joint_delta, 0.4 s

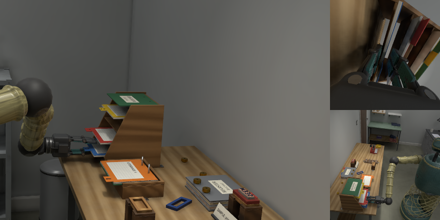R joints 103 -17 53 78 28 89 36, 867 312 855, 99 -16 -4, 4 0 100, 27. Torso joints 494. Base. Camera 184 -1546 1467, 46 86 -22, 89 -46 7

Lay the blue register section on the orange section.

R500499501502501503501473 B500500500
